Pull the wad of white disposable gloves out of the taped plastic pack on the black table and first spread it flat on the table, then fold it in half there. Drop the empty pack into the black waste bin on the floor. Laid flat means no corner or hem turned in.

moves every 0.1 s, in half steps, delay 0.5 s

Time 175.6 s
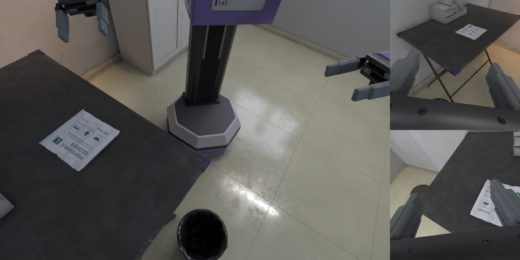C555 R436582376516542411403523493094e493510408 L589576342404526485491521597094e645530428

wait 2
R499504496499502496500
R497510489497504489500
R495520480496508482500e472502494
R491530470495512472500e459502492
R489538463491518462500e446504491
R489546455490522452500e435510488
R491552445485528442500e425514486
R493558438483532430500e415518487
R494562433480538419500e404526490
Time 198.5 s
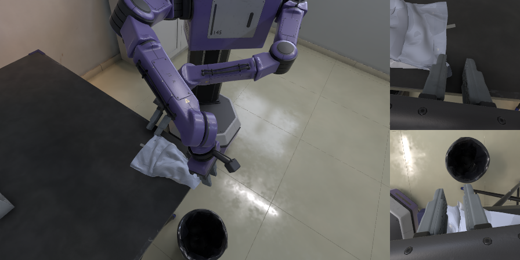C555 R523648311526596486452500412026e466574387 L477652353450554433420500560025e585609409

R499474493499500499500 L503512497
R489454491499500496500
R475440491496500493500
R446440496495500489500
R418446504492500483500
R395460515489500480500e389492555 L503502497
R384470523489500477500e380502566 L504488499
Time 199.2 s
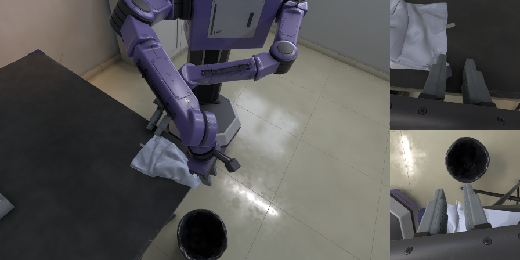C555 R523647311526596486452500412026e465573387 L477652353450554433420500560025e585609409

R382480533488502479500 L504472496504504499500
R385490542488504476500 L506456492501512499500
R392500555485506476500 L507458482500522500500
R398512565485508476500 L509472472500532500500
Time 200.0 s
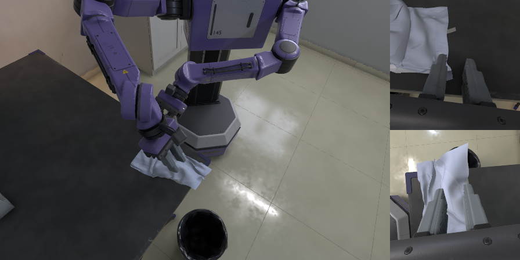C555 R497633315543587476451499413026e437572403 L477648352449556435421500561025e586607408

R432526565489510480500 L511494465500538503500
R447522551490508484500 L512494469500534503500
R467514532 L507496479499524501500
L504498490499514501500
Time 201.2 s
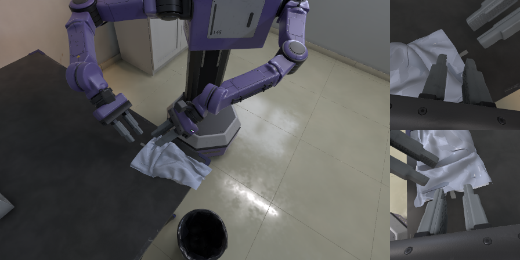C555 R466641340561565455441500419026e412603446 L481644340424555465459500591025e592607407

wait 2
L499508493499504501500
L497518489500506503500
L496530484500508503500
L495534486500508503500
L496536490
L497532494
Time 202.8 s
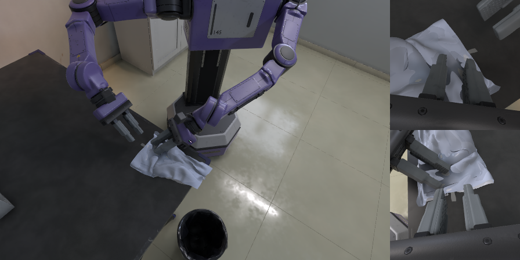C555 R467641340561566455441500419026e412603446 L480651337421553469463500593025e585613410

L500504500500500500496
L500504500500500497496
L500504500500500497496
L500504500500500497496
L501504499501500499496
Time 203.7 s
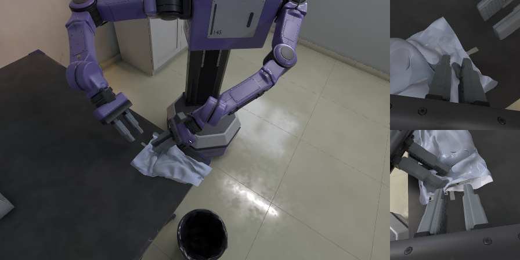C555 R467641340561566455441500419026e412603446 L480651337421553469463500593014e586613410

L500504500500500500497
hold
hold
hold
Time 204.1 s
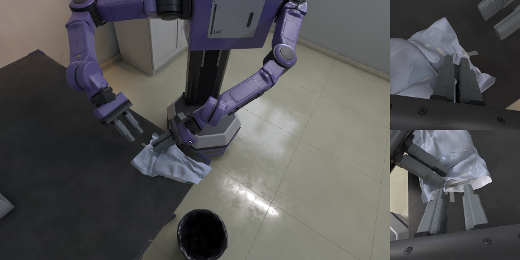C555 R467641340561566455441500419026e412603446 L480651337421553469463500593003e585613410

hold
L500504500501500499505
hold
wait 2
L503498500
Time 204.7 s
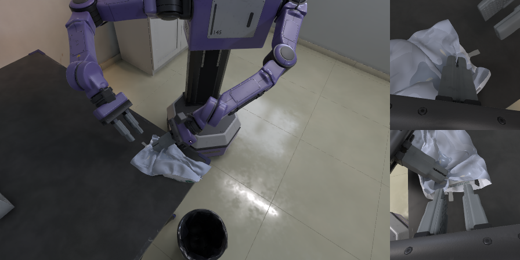C555 R467641340561566455441500419026e412603446 L480651337421552469463500593002e586613410

L507486496
L516472490503500503500
L526460483504500507500
L537460478508500514500
L541464474510500521500
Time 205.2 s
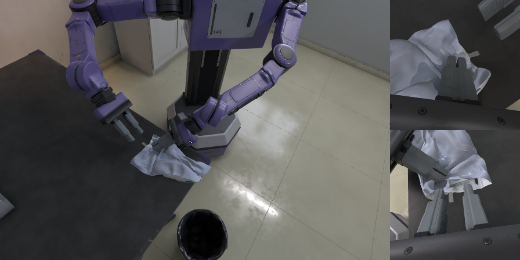C555 R467641340561566455441500419026e412603446 L480651337421552469463500593002e585613410

L543472472512500524500
L539478474512500524500
L530482479510500519500
L516490488
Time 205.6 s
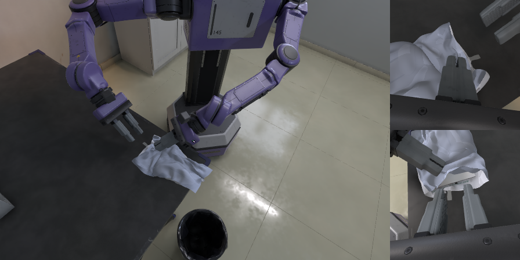C555 R467641340561566455441500419026e412603446 L482648335420552470463498593002e588612409

hold
hold
hold
hold
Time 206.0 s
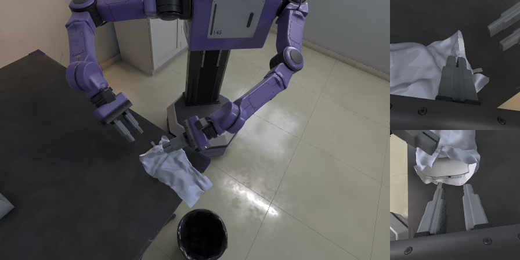C555 R467641340561566455441500419026e412603446 L490642330414543473464487592002e592614408

hold
R516506496499504499500
R531512492499508499500
R555520485499512499500
R568526481499514499500
R575530480499516499500
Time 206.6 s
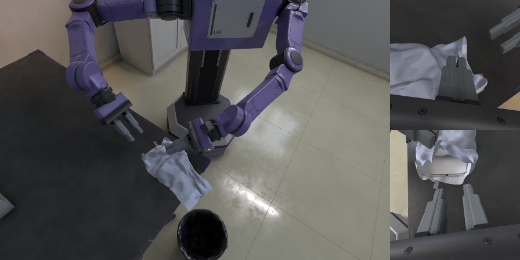C555 R467641340561566455441500419026e412603446 L491641329412540474465484592002e592615409

R574530479499516499500
R563530478499514499500
R551528478
R539528479
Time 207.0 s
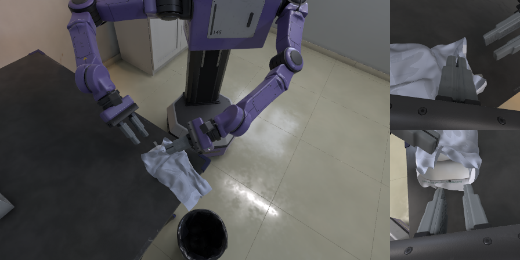C555 R472643339559565452438500422026e412602445 L491641329412540474465484592002e592615409

R529524481
R520518486
hold
hold
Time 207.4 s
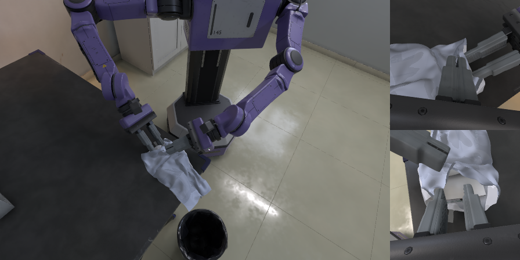C555 R484648335555564447431500427026e413596437 L491641329412540474465484592002e592615409

hold
hold
hold
hold
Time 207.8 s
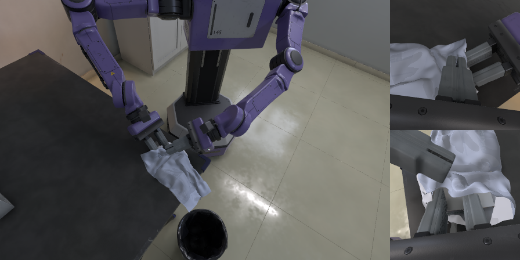C555 R489652332555564446431499428026e415591429 L491641329412540474465484592002e592615409

R499504501501500499496
hold
R499504499500500500496
hold
R499504499501500501496
hold
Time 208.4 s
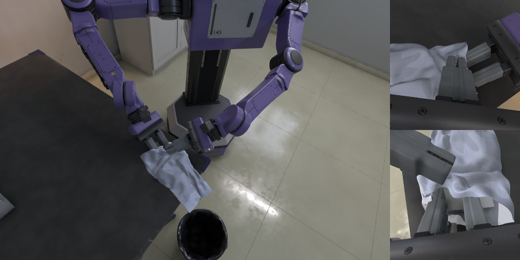C555 R489652332555564446430499428024e416591429 L491641329412540474465484592002e592615409

R499504501501500501496
hold
R499504501500500500497
hold
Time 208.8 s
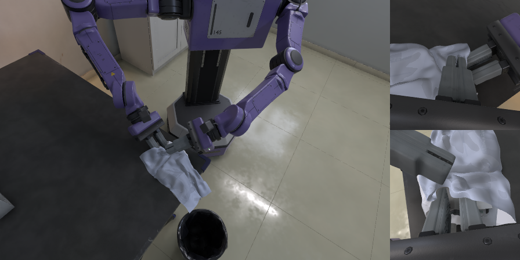C555 R489652332556563446431500428014e416591429 L491641329412540474465484592002e592615409

R499504499500500500497
hold
hold
hold
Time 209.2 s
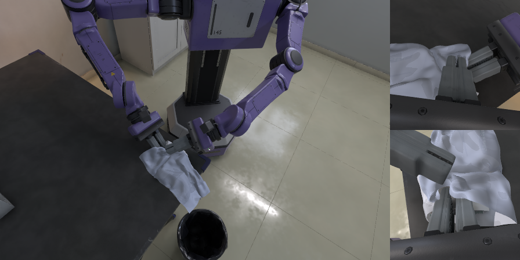C555 R489652332555564446431500428004e416591429 L491641329412540474465484592002e592615409

R499504501
R499504501501500501505
hold
hold
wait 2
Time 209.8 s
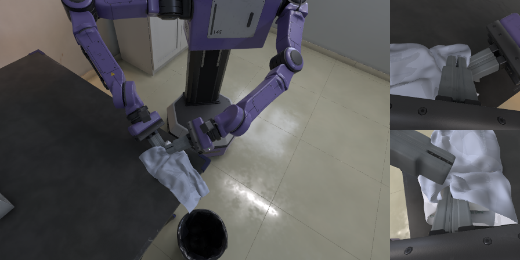C555 R489652332556563446431500428003e416591429 L491641330412540474465484592002e592615409

R494498503
R487490510
R473484518503498500500
R457480528500494500500
R444484534500488500500 L501500501
R437492539500484500500 L501504501
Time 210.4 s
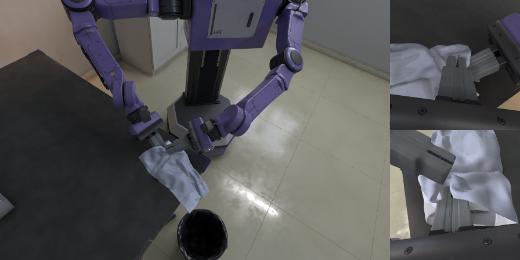C555 R489652332555563446431499428003e416591429 L491641329412540474465484592002e592615409

R434496538501482499500 L500508503
R434498538500482500500 L500510503
R439498537500484500500 L500510503
R447498532500486500500 L500510503
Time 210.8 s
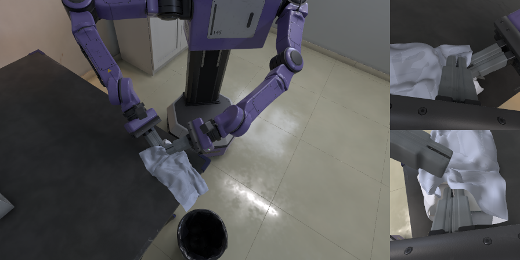C555 R486650333555564447431500428003e414594434 L491641329412540474465484592002e592615409

R461498523500490500505 L500508503
hold
hold
R499500501
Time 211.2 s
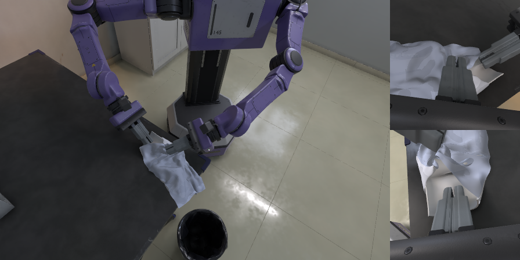C555 R474648340561564452438500421003e412603445 L491642330412540474465484592002e593615409

hold
L500500500
hold
hold
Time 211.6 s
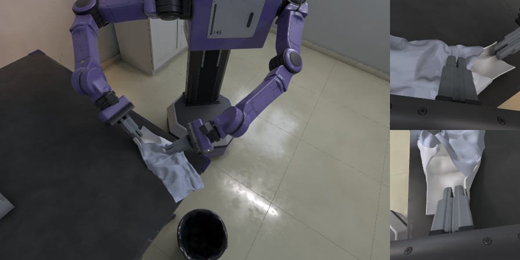C555 R467648345564563456443500418003e412607450 L491644330412540474465484592002e592616409

hold
hold
hold
hold
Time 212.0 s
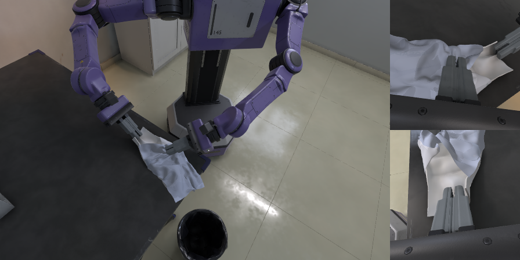C555 R467648345564564456444500417003e412607451 L491644330412540474465484592002e593616409

hold
hold
hold
hold
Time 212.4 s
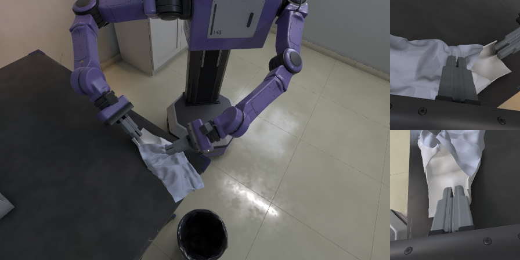C555 R467648345564564456444500417003e412607451 L491644330412540474465484592002e592616409

R486500505500496500500 L504500499
R469500514500494500500 L506500497
R449502522500492500500 L509500494
R440502527501492499500 L510500493
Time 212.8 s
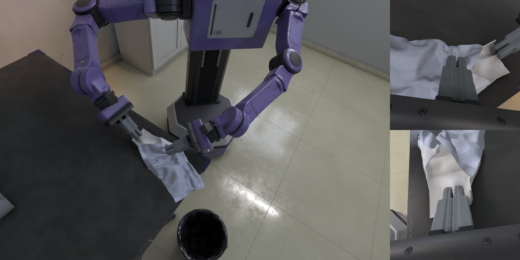C555 R467648345564564456444500417003e412607451 L491644330412540474465484592002e592616409

R433502529501490501500 L513500490
R430502528501490501500 L517498489
R427502526501490501500 L520500486
R427502526500490500500 L520498486
R426502524500490500500 L520500486
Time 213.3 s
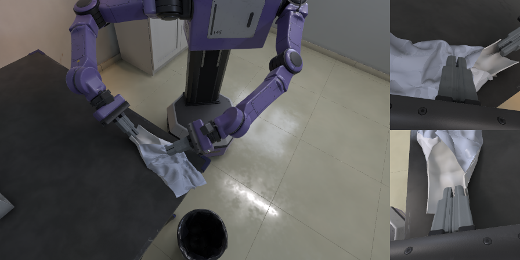C555 R463648347565564458446500416003e413608452 L491644330412540474465484592002e593616409

R423500524500490500500 L520500486
R422500523500490500500 L521500485
R422500520500490500500 L521500485
R422502520500490500500 L520500486
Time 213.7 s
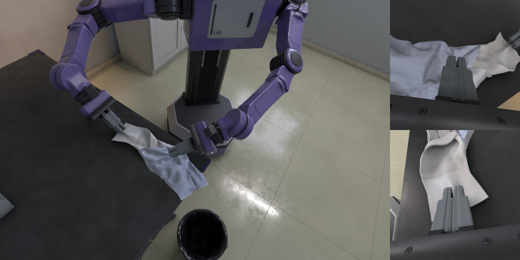C555 R451649351567564462450500413003e413610456 L494644328412540474465484592002e593616409

R423502518501490501500 L519500488
R425504520501492501500 L516500490
R426504519501492501500 L514500492
R436510517 L511500492
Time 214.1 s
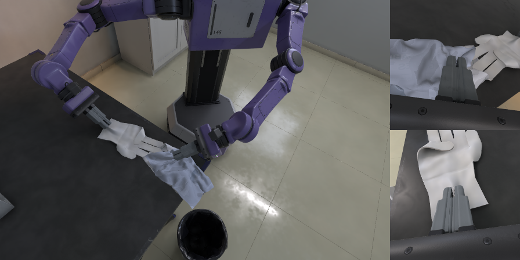C555 R438649355569564465455500411003e413610457 L497644326412540474465484592002e593615409

R450514515 L509498494
R470514509
hold
L501500499
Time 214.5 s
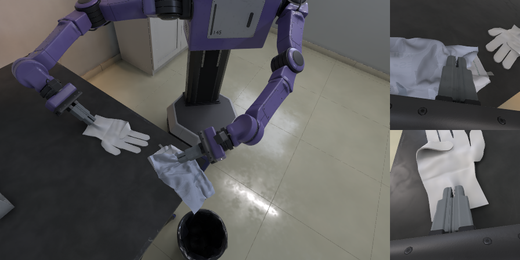C555 R425649358571564469460500408003e412607455 L500644323412540474465484592002e594615408

hold
hold
hold
hold
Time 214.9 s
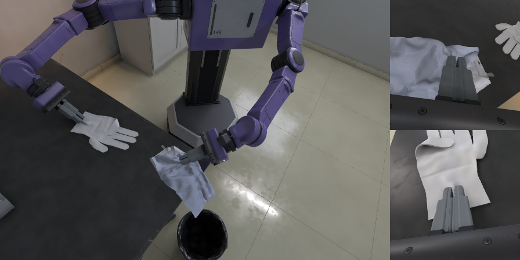C555 R416651361571564471462500407003e412606453 L502644322412540474465484592002e594614408

hold
hold
hold
hold
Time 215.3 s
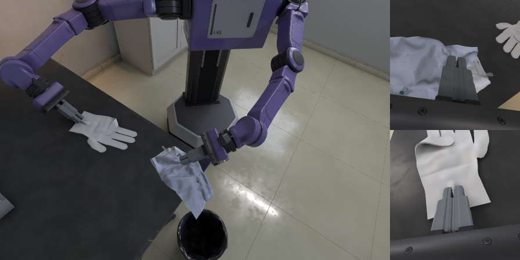C555 R415651361571564471462500407003e412606453 L502644322412540474465484592002e593614408

hold
hold
hold
hold
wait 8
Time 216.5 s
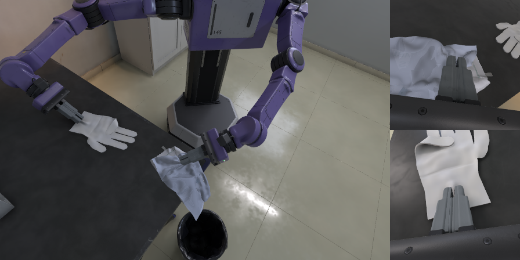C555 R415651361571564471462500407003e412606453 L502644322412540474465484592002e593614408

hold
hold
hold
hold
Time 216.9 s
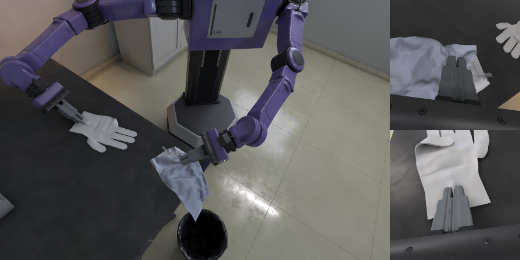C555 R415651361571564471462500407003e412606453 L502644322412540474465484592002e593614408

hold
hold
hold
hold
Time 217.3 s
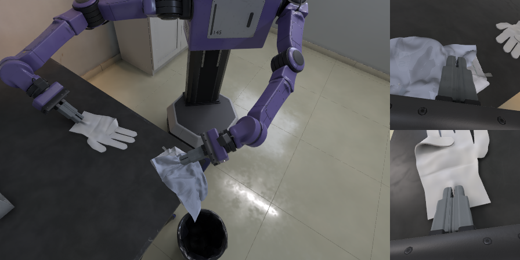C555 R415651361571564471462500407003e412606453 L502644322412540474465484592002e593614408

hold
hold
hold
hold
hold
hold
hold
hold
R500500500500500500539
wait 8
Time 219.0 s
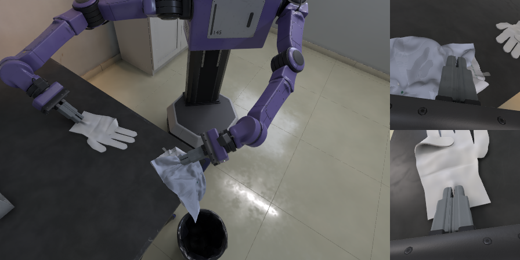C555 R415651361571564471462500408003e412606453 L502644322412540474465484592002e593614408

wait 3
R500494500
R500480500
R509470494501500504500
R523464486504502510500
R540470472507504519500
R553478463509506524500
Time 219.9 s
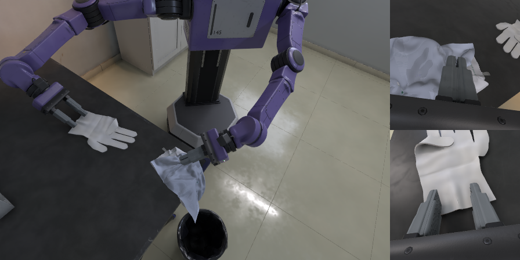C555 R415651361571564471462500407042e412606452 L502644322412540474465484592002e593614408

R554488461511508526500
R547494465511506523500
R532498478507506516500
R519498488
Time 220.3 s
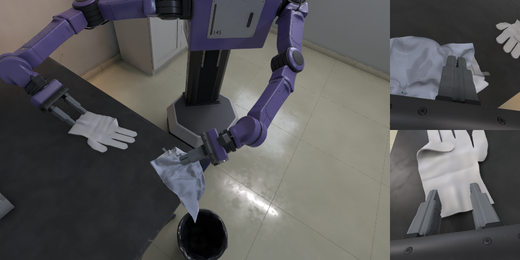C555 R416648360570566471462500408042e412605453 L502644322412540474465484592002e593614408

hold
hold
hold
R513504490503502506460
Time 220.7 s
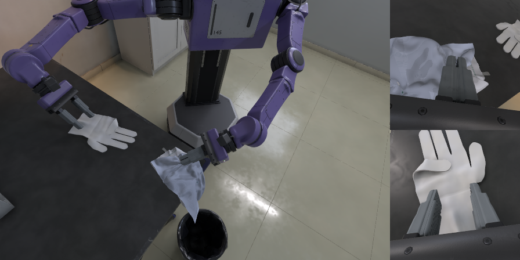C555 R425645354559576473458500409042e412604451 L502644322412540474465484592002e593614408

R530510479507504513460
R550518468510506519463
R559526466511508520500
R557532476508508517500
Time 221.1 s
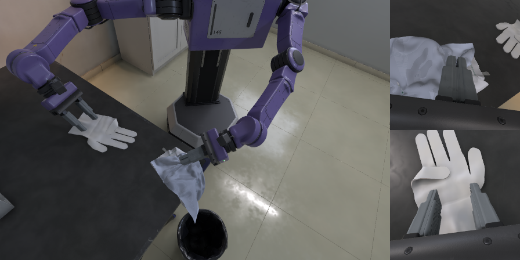C555 R427645353556579473457500410042e412603450 L502644322412540474465484592002e593614408

R550534491
R547526508
R545514518
R548504521
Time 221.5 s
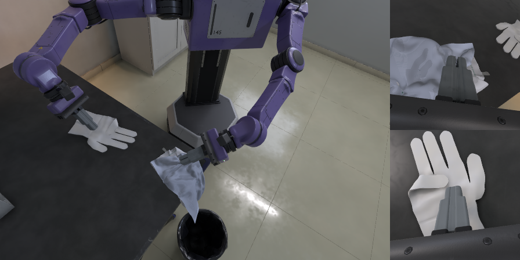C555 R432647349550583475455500411000e412601448 L502644322412540474465484592002e593614408

R549500522
R549500522
R549500522
R549498522
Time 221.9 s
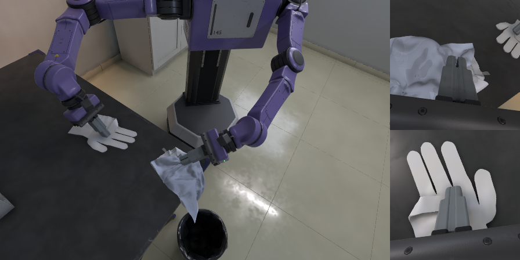C555 R441652348544587476453500412000e412600444 L502644322412540474465484592002e593614408

R549498522
R549496522
R551496521
R552498519
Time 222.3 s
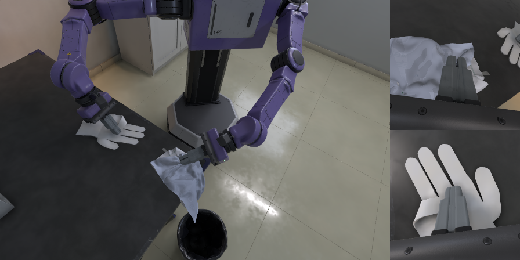C555 R449652351544587476452500412000e412601447 L502644322412540474465484592002e593614408

R549496516
R538480513
R521460510499500499500
R479454510497500494500e500506523
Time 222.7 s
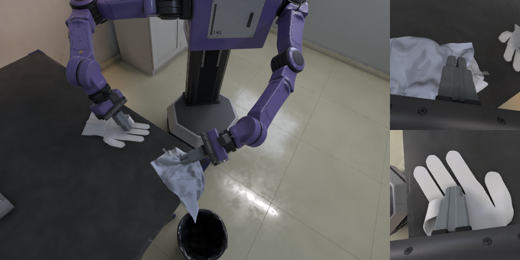C555 R457652355544587476452500412000e412603449 L502644322412540474465484592002e593614408

R442460512496500490500e501512535
R422474511495500489500
R429484507
R456492503497498494500
